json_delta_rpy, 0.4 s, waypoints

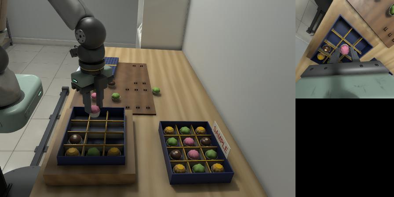R 412 -195 122, 0 1 -100, 70 71 0, 33. Base. Camera 491 -796 528, 12 84 -52, 99 -8 8

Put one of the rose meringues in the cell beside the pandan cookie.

{"arm": {"position": {"x": 8.5, "y": -71.0, "z": -16.8}, "rotation": {"roll": -0.2, "pitch": -0.1, "yaw": 0.0}, "grip": 0.28}, "base": {"forward": 0.0, "left": 0.1, "turn_left": 0.0}}
